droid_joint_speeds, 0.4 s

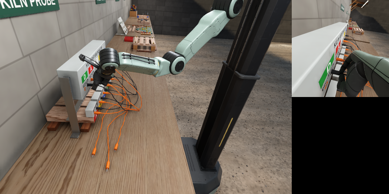R joints -32 44 63 -44 -105 124, 734 221 211, 46 0 -89, -9 -100 -4, 0, tips 19 47 127, 25 65 129, 8 54 76, -13 52 67. Torso joints 749. Base. Camera 492 939 622, -3 -85 -53, -100 0 6

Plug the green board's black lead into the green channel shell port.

[-0.03, -0.12, 0.25, -0.03, -0.10, -0.06, 0.94, -0.008, -0.077, 0.031, -0.015, 0.076, 0.031, 0.000, -0.002, 0.030, 0.000, -0.004, 0.022, 0.000, 0.001, 0.000, -0.001]
